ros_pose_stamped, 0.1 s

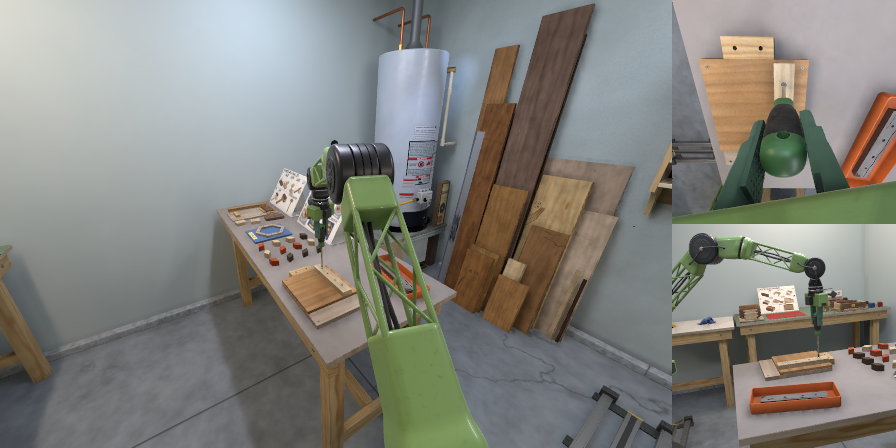R 1022 51 204, 0 0 -100, 61 -79 0, 33. Base. Camera 31 177 670, 91 -17 -38, -19 -98 0
pose: {position: {x: 1.0223, y: 0.0515, z: 0.2039}, orientation: {x: 0.946, y: 0.323, z: -0.001, w: 0.002}}
gripper: {position: 0.0330}
base: {forward: 0.0000, left: 0.0000, turn_left: 0.000}

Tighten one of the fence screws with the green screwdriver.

pose: {position: {x: 1.0225, y: 0.0514, z: 0.2029}, orientation: {x: 0.988, y: 0.156, z: -0.001, w: 0.001}}
gripper: {position: 0.0235}
base: {forward: 0.0001, left: -0.0002, turn_left: 0.000}
